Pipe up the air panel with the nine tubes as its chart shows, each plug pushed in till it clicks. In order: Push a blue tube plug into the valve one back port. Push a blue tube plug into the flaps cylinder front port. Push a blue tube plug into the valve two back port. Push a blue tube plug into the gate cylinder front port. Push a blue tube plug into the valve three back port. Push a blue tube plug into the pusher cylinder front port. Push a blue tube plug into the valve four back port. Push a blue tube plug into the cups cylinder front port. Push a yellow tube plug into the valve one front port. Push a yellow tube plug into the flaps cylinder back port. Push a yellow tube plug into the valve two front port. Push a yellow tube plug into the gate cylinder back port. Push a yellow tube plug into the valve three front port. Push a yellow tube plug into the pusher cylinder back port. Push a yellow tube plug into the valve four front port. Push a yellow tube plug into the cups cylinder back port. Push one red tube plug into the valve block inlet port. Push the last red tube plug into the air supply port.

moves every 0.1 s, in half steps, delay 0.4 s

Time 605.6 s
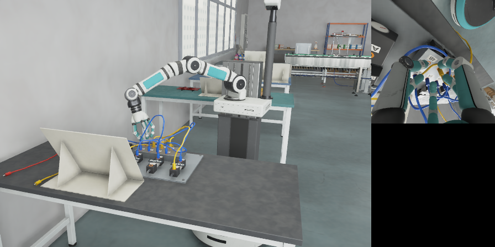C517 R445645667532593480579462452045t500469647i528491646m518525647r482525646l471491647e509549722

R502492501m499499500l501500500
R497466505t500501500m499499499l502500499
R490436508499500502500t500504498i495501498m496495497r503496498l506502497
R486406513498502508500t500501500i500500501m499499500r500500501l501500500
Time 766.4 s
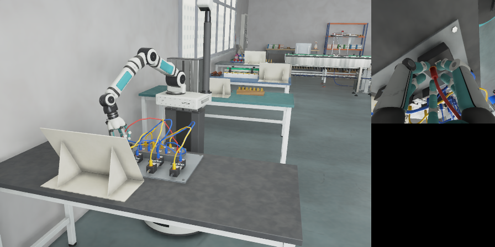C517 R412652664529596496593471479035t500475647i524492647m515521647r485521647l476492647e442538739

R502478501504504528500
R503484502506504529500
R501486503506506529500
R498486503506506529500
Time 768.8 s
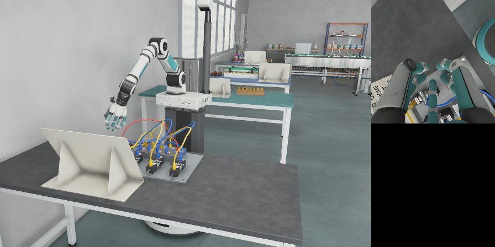C517 R398630668459591513587543474033t500476647i524492647m515520647r485520647l477492647e458523742

R501460503t500492500i507498500m504506500r496506500l493498500
R498448503
R498440503r498503500
R498440503m501501500l498500500
R499450502
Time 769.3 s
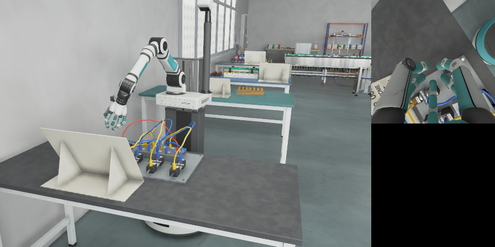C517 R398627668459591513587542474041t500471647i527491647m517523647r484522647l473491647e459521744

R499462502
R499478502
hold
hold
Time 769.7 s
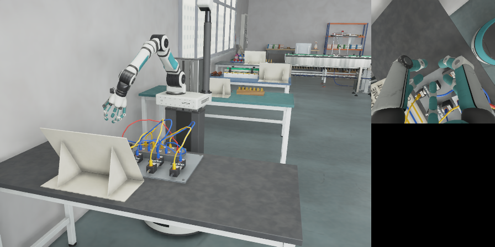C517 R398614668459591512587542474049t500467647i531490647m519526647r481526647l469490647e460517747

hold
hold
hold
hold
hold
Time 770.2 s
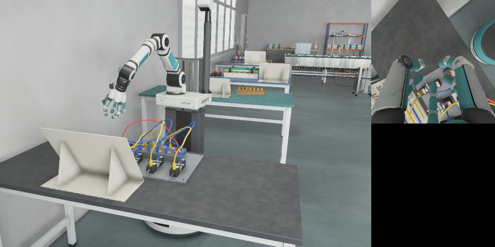C517 R398611668459591513587542474049t500467647i531490647m519526647r481526647l469490647e460517748

R500472504495500485500t500498500i502499500m501502500r499502500l498499500
R497442505491500472500
R494416506488500461500
R495408504485500454500
R495418504486500460500
R495438504488498470500
R499466502491498483500
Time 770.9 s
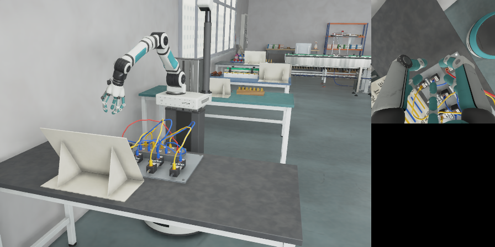C517 R398603668472596509592529472052t500466647i532489647m520528647r480528647l467489647e459515751

hold
hold
hold
R490496533498512499500t500499500i501500500m501501500r499501500l499500500
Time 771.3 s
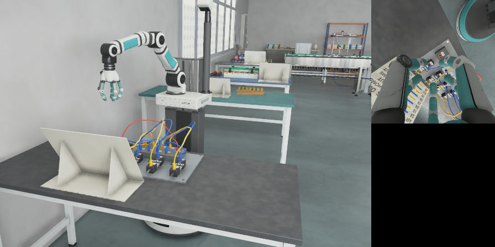C517 R398587668499600498596501471053t500465647i533489647m520528647r480528647l467489647e453514755

R480492567497524498500t500496500i505499500m503504500r497504500l496499500
R473486598494532494500t500492500i508498500m505506500r495506500l493498500
R468484614494538494500t500491500i509497500m505507500r494507500l491497500
R464484621495540493500m504505500r496505500
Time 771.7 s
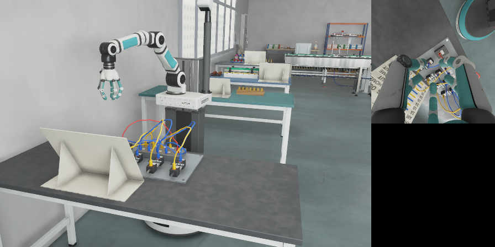C517 R397587670499600498595500468054t500465647i533489647m520528647r480528647l467489647e453513757

R466486622495540493500
R467486620495540493500
R467484620496540491500
R465484619496540491500
